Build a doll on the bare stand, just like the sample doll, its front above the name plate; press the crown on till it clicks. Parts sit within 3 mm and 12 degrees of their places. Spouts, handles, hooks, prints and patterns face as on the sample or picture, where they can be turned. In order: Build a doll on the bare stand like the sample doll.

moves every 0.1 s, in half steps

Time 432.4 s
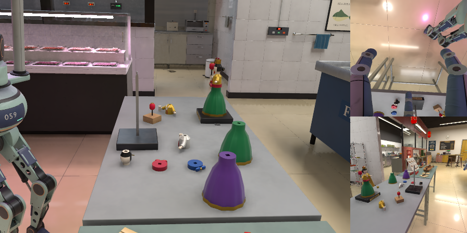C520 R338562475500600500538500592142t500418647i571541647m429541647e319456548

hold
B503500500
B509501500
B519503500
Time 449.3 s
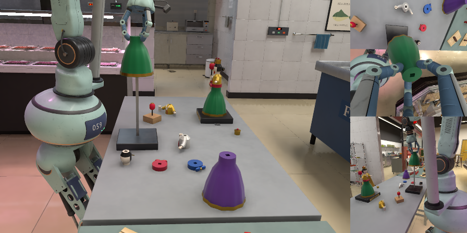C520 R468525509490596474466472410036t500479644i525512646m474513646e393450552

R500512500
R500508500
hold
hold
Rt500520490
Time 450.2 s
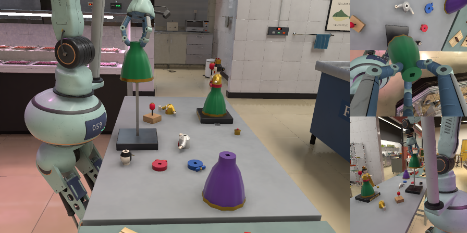C520 R468531509490596474466472410037t500478645i526512646m474513646e394450552

R500578500t500508497i473493487m528492487
R500592500t500507497i474494488m527493487
R501600502t500506498i475494489m526493488
R502604504492500502500t500505498i475495489m525494489
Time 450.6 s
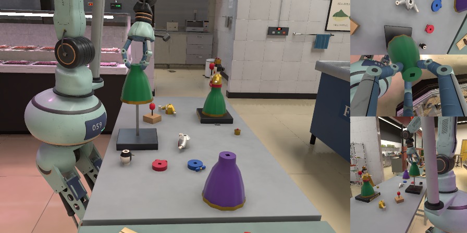C520 R468552509489596473466471411038t500478645i526513646m474514646e401450550

R501604506485500505500
R502602508483498506500t500504499i476495490
R502602510483498506500m524493489
R502594508486500504500t500502500m524492490
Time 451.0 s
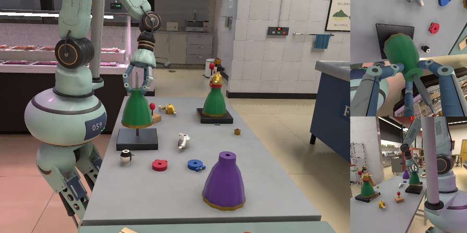C520 R468571509485592463468460414038t500480644i527516646m474516646e418451545

R501580506
R500554504m523491490
R499528503
hold
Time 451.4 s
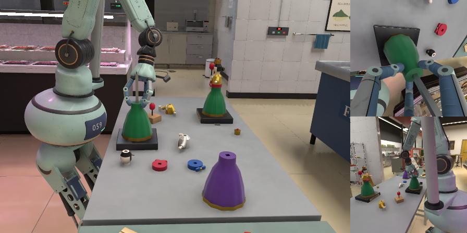C520 R468584509485591461468458415039t500480644i527517647m474517646e430455542

R502502504498500501500
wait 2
R501500502i482493493m518492493
Ri493498498m506497498
Rt500499500i501500500m499500500
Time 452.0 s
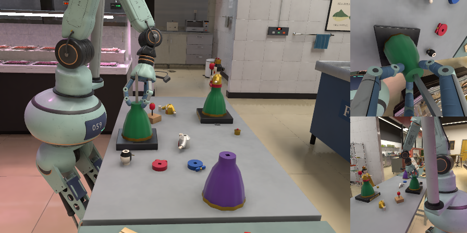C520 R468584510485591461468458415039t500481644i527517647m473518646e430455542

Rt500496500i502501500m497501500
Rt500494500i504502500m496502500
Rt500483502i509505500m490505500
Rt500484502i509504500m492503500
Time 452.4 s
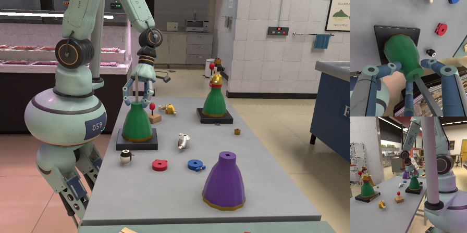C520 R468584510485590460468457415057t500470645i533521647m467521647e431455542

Rt500487502i503501500m497500500
Ri500498500
Ri498498500
hold
Rt500499500
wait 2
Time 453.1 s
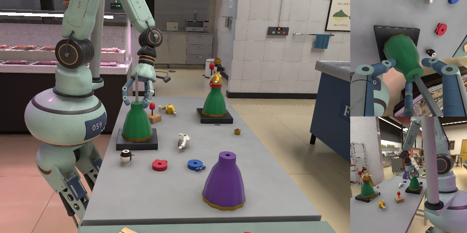C520 R468584510485590460468457416064t500460646i535520647m465521647e431455542

R500488500t500493500i505503500m495502500
R500476500
R500454500t500495500m495502500
R500436500
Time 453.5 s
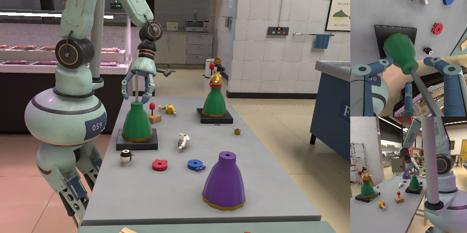C520 R468577510485590460468457415075t500454646i539523647m461522647e425453543

R500432496m499501500
R505444487502496499500
R515470462506488499500
R525496440510482498500
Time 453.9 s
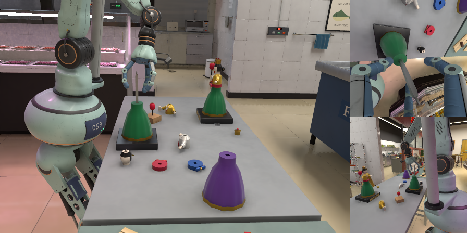C520 R470567506487592462471460413075t500454646i540523647m461523647e416451545

R531518424514476496500
R531530419516470497500
R531536419516468497500
R532538417516466497500
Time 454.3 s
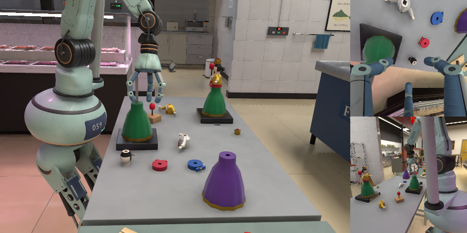C520 R477573489496596472489472405075t500454646i540523647m461523647e424453540

R532544417517466499500
R532550421518468501500
R531558428518468501500
R525564435516466501500
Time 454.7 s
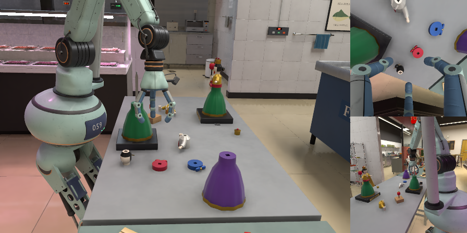C520 R485586471502599487516487402076t500454646i540523647m461523647e438461525

R521574446517466503500
R516580459517470503500
R512578473512476503500
R507564486507484501500
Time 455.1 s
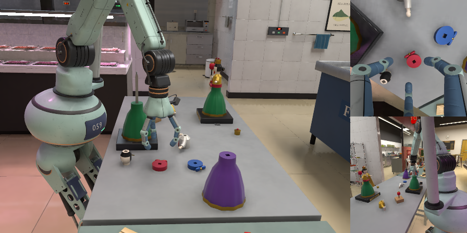C520 R488602463500600499536499407076t500454646i540523647m461523647e449474509

R502542495503490501500
R500520500
hold
hold
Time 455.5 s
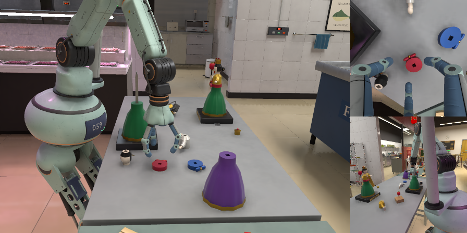C520 R488606463500600500538500408076t500454646i540523647m461523647e451478506

R500500500
hold
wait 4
R497512499
R496524497
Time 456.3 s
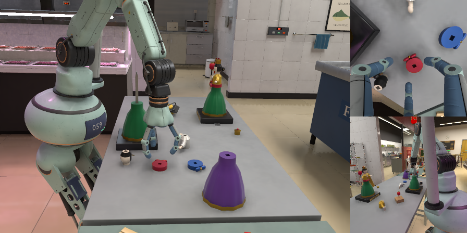C520 R488608463500600500538500408076t500454646i540523647m461523647e452478506

R498538496500498500500
R500548496
R499540498
R500524500
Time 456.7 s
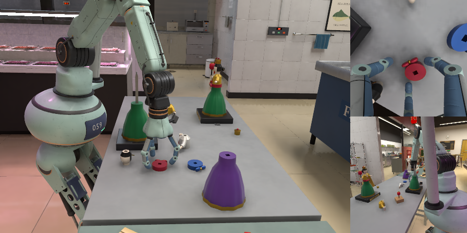C520 R487617462500600500539500408076t500454646i540523647m461523647e455484502

R500510500
hold
hold
Ri491495500m508495500
Ri490494502m510494502
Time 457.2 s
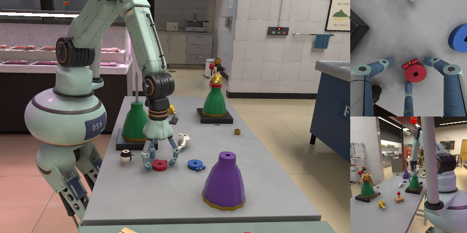C520 R488618462500600500539500408071t500454646i536521647m464521647e455484501

Ri490494502m510494502
Ri489494501m510494501
Ri488493500m512493500
Ri487493499m512494500
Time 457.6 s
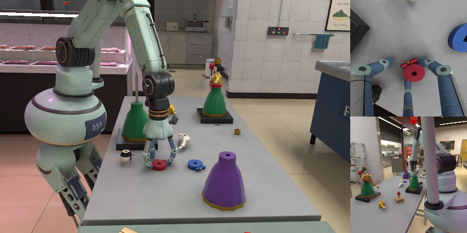C520 R488617462500600500539500408060t500454646i530515650m469515650e455484501

Ri484494498m514496499
Rm516497498
Ri485497497
hold
Ri485498497m516498497
hold
R499502503
